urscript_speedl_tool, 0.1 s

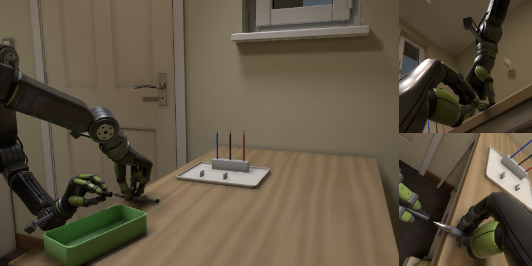R -180 302 859, -1 100 1, 50 0 87, 6, tips 14 34 124, 22 55 125, 4 55 124, -11 43 56, -22 42 51. L -268 311 891, 93 -1 -37, 0 100 -1, 6, tips 14 -33 124, 23 -52 124, 6 -57 125, -10 -42 58, -22 -41 53. Base. Camera 317, 0 17 99, 100 2 0

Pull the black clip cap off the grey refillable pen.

speedl(in_tool([0.000, 0.000, 0.000, 0.00, 0.00, 0.00]), a=5) # right
rq_move(255) # right
set_thumb([0.000, 0.000, 0.000]) # right
set_index([0.000, 0.000, 0.000]) # right
set_middle([0.000, 0.000, 0.000]) # right
set_ring([0.000, 0.000, 0.000]) # right
set_little([0.000, 0.000, 0.000]) # right
speedl(in_tool([0.000, 0.000, 0.000, 0.00, 0.00, 0.00]), a=5) # left
rq_move(255) # left
set_thumb([0.000, 0.000, 0.000]) # left
set_index([0.000, 0.000, 0.000]) # left
set_middle([0.000, 0.000, 0.000]) # left
set_ring([0.000, 0.000, 0.000]) # left
set_little([0.000, 0.000, 0.000]) # left
set_base([0.000, 0.000, 0.00])
